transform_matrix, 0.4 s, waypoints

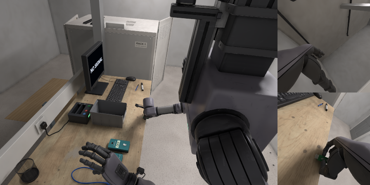R 244 -495 906, 7 15 -99, -16 -98 -16, 5, tips 15 31 108, 22 58 108, 5 45 64, -12 43 57, -28 39 52. L 388 132 1266, 96 -12 -25, -22 18 -96, 96, tips 15 12 123, 26 -105 124, 5 -106 125, -16 -106 122, -40 -102 103. Base. Camera 204 436 1788, 10 -82 -57, -99 -15 6
right matrix: 0.985 -0.159 0.069 0.244 -0.167 -0.975 0.146 -0.495 0.044 -0.155 -0.987 0.906; gripper: 0.005; thumb: 0.015 0.031 0.108; index: 0.022 0.058 0.108; middle: 0.005 0.045 0.064; ring: -0.012 0.043 0.057; little: -0.028 0.039 0.052
left matrix: -0.163 -0.224 0.961 0.388 -0.975 0.182 -0.123 0.132 -0.148 -0.957 -0.248 1.266; gripper: 0.096; thumb: 0.015 0.012 0.123; index: 0.026 -0.105 0.124; middle: 0.005 -0.106 0.125; ring: -0.016 -0.106 0.122; little: -0.040 -0.102 0.103
base: 0.000 0.000 0.000

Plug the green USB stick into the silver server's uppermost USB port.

right matrix: 0.985 -0.160 0.068 0.243 -0.168 -0.975 0.145 -0.495 0.043 -0.155 -0.987 0.899; gripper: 0.000; thumb: 0.016 0.035 0.107; index: 0.022 0.055 0.107; middle: 0.005 0.045 0.065; little: -0.027 0.039 0.052
left matrix: -0.164 -0.224 0.961 0.388 -0.975 0.183 -0.123 0.132 -0.148 -0.957 -0.249 1.266
